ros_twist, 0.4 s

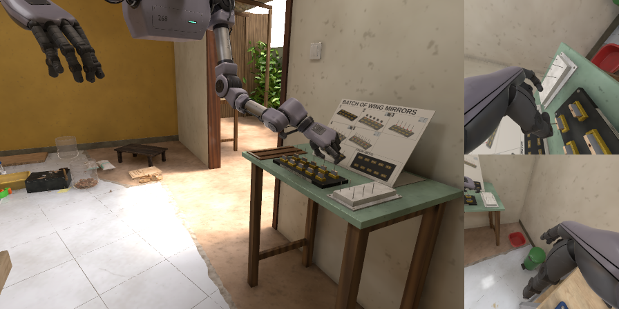R 454 -448 374, -8 16 -98, 93 37 -1, 96, tips 15 -12 123, 26 105 124, 5 106 125, -16 106 122, -40 102 103. L 581 286 81, 20 50 -84, -97 23 -10, 29, tips 16 -17 109, 24 -80 114, 5 -44 74, -11 -40 66, -27 -38 59. Base. Camera 1041 -566 384, -72 62 -30, 65 76 1

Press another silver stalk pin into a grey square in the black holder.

right_twist: {linear: {x: 0.000, y: 0.000, z: 0.000}, angular: {x: 0.00, y: 0.00, z: 0.00}}
right_gripper: {position: 0.096}
right_thumb: {thumb_x: 0.000, thumb_y: 0.000, thumb_z: 0.000}
right_index: {index_x: 0.000, index_y: 0.000, index_z: 0.000}
right_middle: {middle_x: 0.000, middle_y: 0.000, middle_z: 0.000}
right_ring: {ring_x: 0.000, ring_y: 0.000, ring_z: 0.000}
right_little: {little_x: 0.000, little_y: 0.000, little_z: 0.000}
left_twist: {linear: {x: 0.039, y: 0.010, z: 0.005}, angular: {x: -0.63, y: 0.30, z: -0.21}}
left_gripper: {position: 0.008}
left_thumb: {thumb_x: 0.000, thumb_y: -0.029, thumb_z: 0.000}
left_index: {index_x: -0.004, index_y: 0.033, index_z: 0.000}
left_middle: {middle_x: 0.000, middle_y: 0.000, middle_z: 0.000}
left_ring: {ring_x: 0.000, ring_y: 0.000, ring_z: 0.000}
left_little: {little_x: 0.000, little_y: 0.000, little_z: 0.000}
cmd_vel: {linear: {x: 0.000, y: 0.000}, angular: {z: 0.000}}
